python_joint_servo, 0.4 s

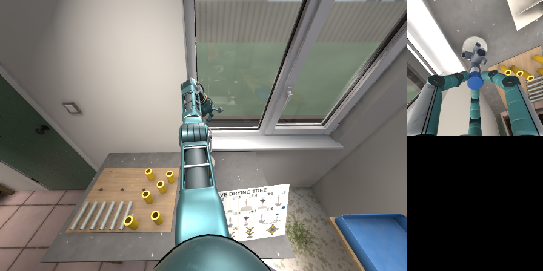R joints -14 79 29 -34 -87 -123, 711 98 396, 0 1 -100, -68 74 0, 27, tips 0 -22 152, 18 11 152, -18 11 153. Torso joints 777. Base. Head 8 43. Camera 113 12 877, 72 10 -68, 14 -99 0
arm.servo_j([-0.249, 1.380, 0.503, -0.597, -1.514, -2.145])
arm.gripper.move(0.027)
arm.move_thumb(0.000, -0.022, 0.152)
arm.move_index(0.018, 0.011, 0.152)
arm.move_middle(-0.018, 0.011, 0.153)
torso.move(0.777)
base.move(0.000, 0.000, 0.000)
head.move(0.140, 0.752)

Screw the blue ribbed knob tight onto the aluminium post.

arm.servo_j([-0.247, 1.355, 0.565, -0.579, -1.522, -2.203])
arm.gripper.move(0.031)
arm.move_thumb(0.000, -0.025, 0.152)
arm.move_index(0.020, 0.012, 0.152)
arm.move_middle(-0.021, 0.012, 0.153)
head.move(0.142, 0.753)
